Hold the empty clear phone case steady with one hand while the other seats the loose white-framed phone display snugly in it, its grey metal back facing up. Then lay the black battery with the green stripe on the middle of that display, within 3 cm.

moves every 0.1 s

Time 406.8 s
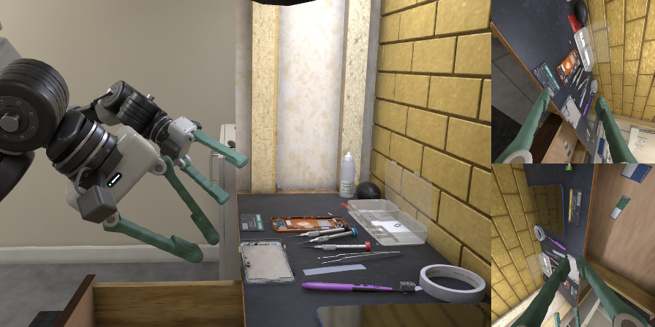C513 R487557376563570532433571478013e383570336 L494561467580551469535418455096e373543535

L505531516488473513500
L506547509490478511500
L506549504493484508500
L505538502496489505500
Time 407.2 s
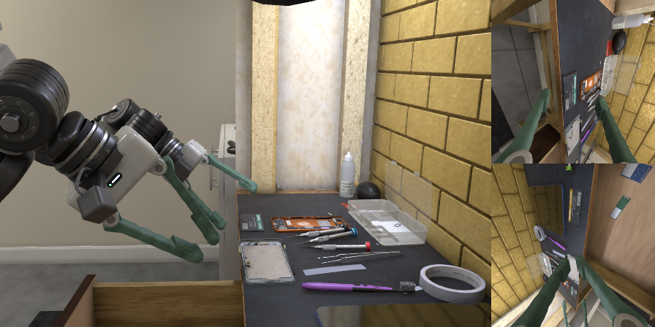C513 R487557376563571532433571478013e383570336 L496577472578562488561422487096e374552526

L503524501498494503500
L501512500
L500504500500499500500
L500501500
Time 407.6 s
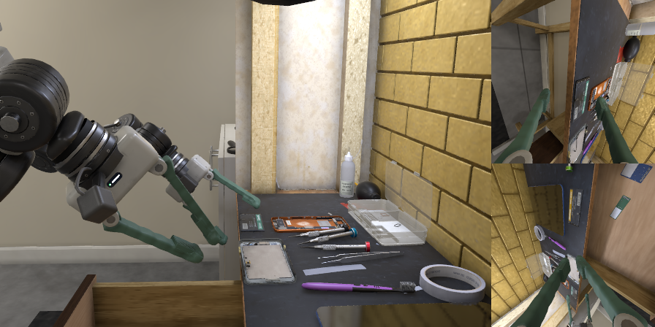C513 R487557376563570532433571478013e383570336 L497586473576564493564424494096e374554523

hold
hold
L500500500500500500464
hold
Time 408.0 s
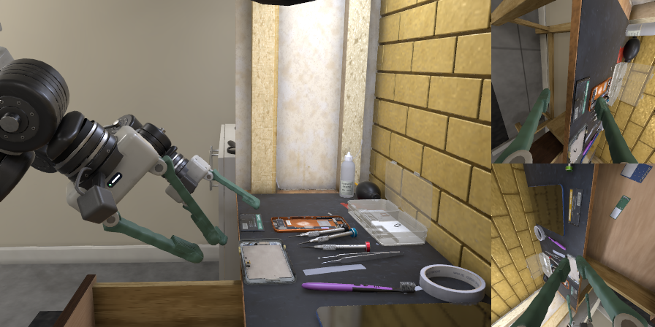C513 R487557376563570532433571478013e383570336 L497586473576564493564424494091e374554523

hold
hold
hold
hold
